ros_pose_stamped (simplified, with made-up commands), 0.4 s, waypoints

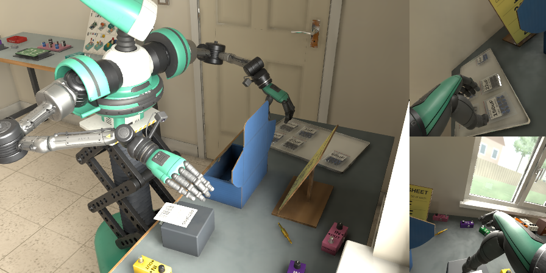R 577 -261 989, 45 34 -82, 89 -26 38, 96, tips 15 -12 123, 21 106 124, 4 106 125, -13 107 122, -28 104 102. L 469 364 889, 4 0 -100, -99 -13 -4, 58, tips 15 -11 124, 21 -84 126, 4 -83 125, -12 -83 122, -27 -86 109. Base. Camera 1118 -870 1598, -56 67 -49, 78 62 -4
right_pose: {position: {x: 0.5766, y: -0.2610, z: 0.9888}, orientation: {x: 0.734, y: 0.610, z: 0.298, w: 0.013}}
right_gripper: {position: 0.0960}
right_thumb: {thumb_x: 0.0150, thumb_y: -0.0121, thumb_z: 0.1230}
right_index: {index_x: 0.0211, index_y: 0.1057, index_z: 0.1242}
right_middle: {middle_x: 0.0040, middle_y: 0.1064, middle_z: 0.1253}
right_ring: {ring_x: -0.0125, ring_y: 0.1068, ring_z: 0.1216}
right_little: {little_x: -0.0282, little_y: 0.1044, little_z: 0.1022}
left_pose: {position: {x: 0.4687, y: 0.3640, z: 0.8887}, orientation: {x: -0.753, y: 0.658, z: -0.015, w: 0.016}}
left_gripper: {position: 0.0577}
left_thumb: {thumb_x: 0.0149, thumb_y: -0.0106, thumb_z: 0.1242}
left_index: {index_x: 0.0210, index_y: -0.0835, index_z: 0.1258}
left_middle: {middle_x: 0.0038, middle_y: -0.0831, middle_z: 0.1255}
left_ring: {ring_x: -0.0122, ring_y: -0.0833, ring_z: 0.1219}
left_little: {little_x: -0.0274, little_y: -0.0857, little_z: 0.1091}
base: {forward: 0.0000, left: 0.0000, turn_left: 0.000}

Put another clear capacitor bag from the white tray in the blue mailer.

right_pose: {position: {x: 0.5767, y: -0.2609, z: 0.9888}, orientation: {x: 0.734, y: 0.610, z: 0.298, w: 0.013}}
right_thumb: {thumb_x: 0.0149, thumb_y: -0.0120, thumb_z: 0.1231}
right_index: {index_x: 0.0211, index_y: 0.1056, index_z: 0.1243}
right_middle: {middle_x: 0.0039, middle_y: 0.1063, middle_z: 0.1253}
right_ring: {ring_x: -0.0126, ring_y: 0.1067, ring_z: 0.1216}
right_little: {little_x: -0.0282, little_y: 0.1043, little_z: 0.1022}
left_pose: {position: {x: 0.4662, y: 0.3444, z: 0.8230}, orientation: {x: -0.743, y: 0.669, z: -0.014, w: 0.015}}
left_thumb: {thumb_x: 0.0150, thumb_y: -0.0107, thumb_z: 0.1242}
left_index: {index_x: 0.0210, index_y: -0.0837, index_z: 0.1258}
left_middle: {middle_x: 0.0039, middle_y: -0.0833, middle_z: 0.1255}
left_ring: {ring_x: -0.0122, ring_y: -0.0835, ring_z: 0.1219}
left_little: {little_x: -0.0273, little_y: -0.0853, little_z: 0.1090}
base: {forward: 0.0000, left: -0.0001, turn_left: 0.000}
